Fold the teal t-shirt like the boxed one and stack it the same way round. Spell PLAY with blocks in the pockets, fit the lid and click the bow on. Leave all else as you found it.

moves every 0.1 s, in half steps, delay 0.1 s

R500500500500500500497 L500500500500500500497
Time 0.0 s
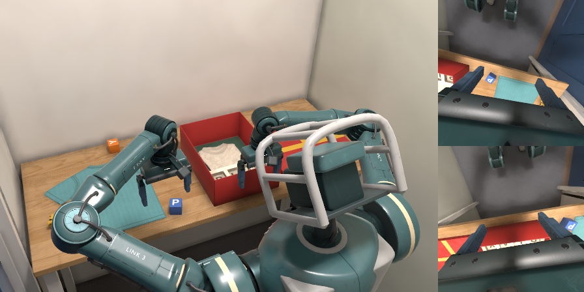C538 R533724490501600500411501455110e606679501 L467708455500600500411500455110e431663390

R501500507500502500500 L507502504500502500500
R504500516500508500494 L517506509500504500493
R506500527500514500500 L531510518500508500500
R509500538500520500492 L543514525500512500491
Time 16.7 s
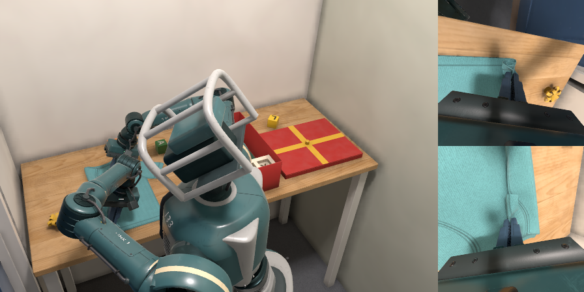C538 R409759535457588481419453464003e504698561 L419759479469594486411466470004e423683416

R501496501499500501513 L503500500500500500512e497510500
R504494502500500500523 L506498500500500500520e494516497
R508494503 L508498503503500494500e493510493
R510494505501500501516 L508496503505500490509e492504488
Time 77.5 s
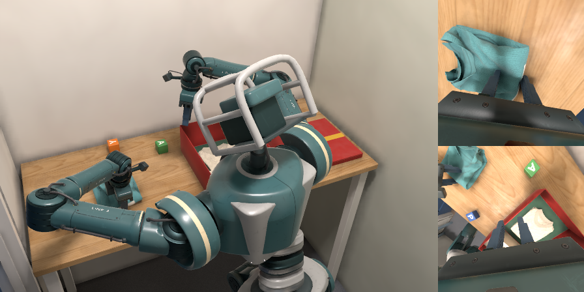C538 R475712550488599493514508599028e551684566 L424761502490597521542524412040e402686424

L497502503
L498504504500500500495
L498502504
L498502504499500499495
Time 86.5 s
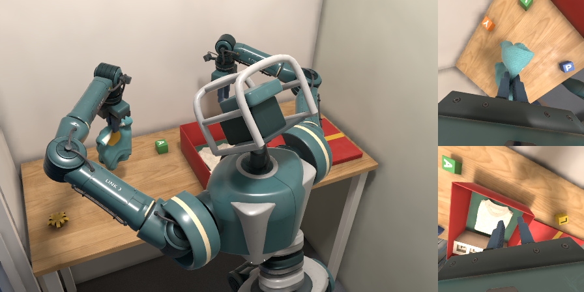C538 R507715590500600501550499586028e575681566 L421700523490597521581521444009e414661438

L511486512506464492500
L511486512506466495500
L511486512506466495500
L511488512506466492500
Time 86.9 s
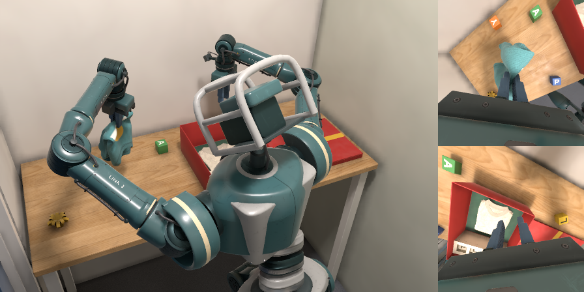C538 R507715590500600501550499586028e575681566 L423698525490597522592518464008e416658440

L511488512506464492500
L510486513506464492500
L510486513506466495500
L511488512506466495500
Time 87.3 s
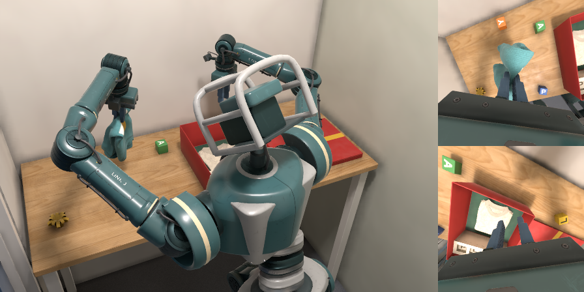C538 R507715590500600501550499586028e575681566 L425695528489597523599513492008e418656442

L511488512506466492500
L511488512506464492500
L511488512506464492500
L512488513506466492500
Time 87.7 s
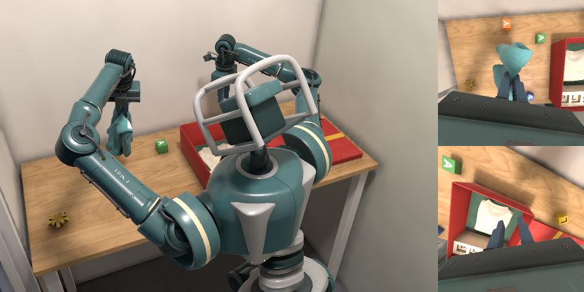C538 R507715590500600501550499586028e575681566 L427692530488596524598508517008e420654444

L511488514506466492500
L511492514507466493500
L510492513507464493500
L511492512507464490500e515486507
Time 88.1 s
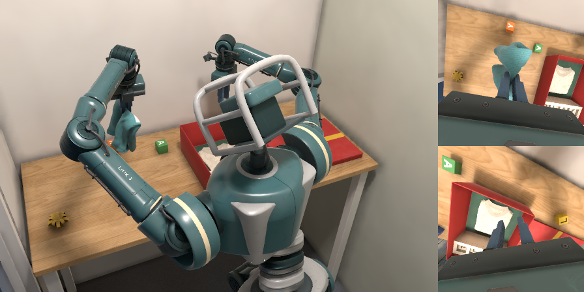C538 R507715590500600501550499586028e575681566 L430690533487596526591501541008e423652446

L512490513507466490500
L512490513506466492500
L512492513506466492500
L512492513506466492500
